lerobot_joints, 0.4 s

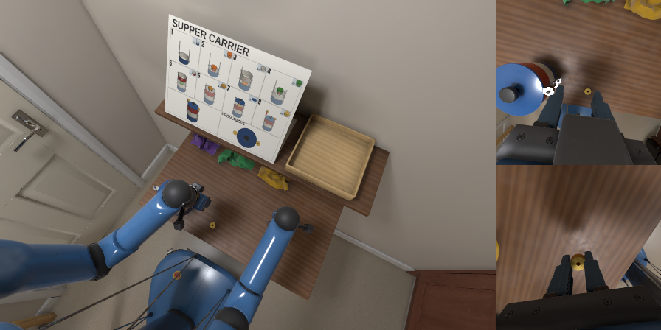R joints 2 6 95 0 -101 -122, 472 -232 102, 0 0 -100, -86 -50 0, 23. L joints -29 0 120 -7 -109 26, 423 57 207, 22 1 -97, 0 -100 -1, 48. Torso joints 796. Base. Camera 293 -184 1037, 36 17 -92, 47 -88 2
{"right_j1.pos": 2.3, "right_j2.pos": 5.9, "right_j3.pos": 94.7, "right_j4.pos": -0.2, "right_j5.pos": -100.9, "right_j6.pos": -122.4, "right_grip.pos": 24, "left_j1.pos": -28.6, "left_j2.pos": 0.5, "left_j3.pos": 119.6, "left_j4.pos": -6.8, "left_j5.pos": -108.8, "left_j6.pos": 25.7, "left_grip.pos": 51, "t1.pos": 795.6, "forward.pos": 0.0, "left.pos": 0.0, "turn_left.pos": 0.0}

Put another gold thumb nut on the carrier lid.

{"right_j1.pos": 2.3, "right_j2.pos": 6.0, "right_j3.pos": 94.7, "right_j4.pos": -0.2, "right_j5.pos": -100.9, "right_j6.pos": -122.4, "right_grip.pos": 18, "left_j1.pos": -35.1, "left_j2.pos": 1.2, "left_j3.pos": 109.4, "left_j4.pos": -3.6, "left_j5.pos": -105.7, "left_j6.pos": 34.0, "left_grip.pos": 47, "t1.pos": 795.6, "forward.pos": 0.0, "left.pos": 0.2, "turn_left.pos": 0.0}
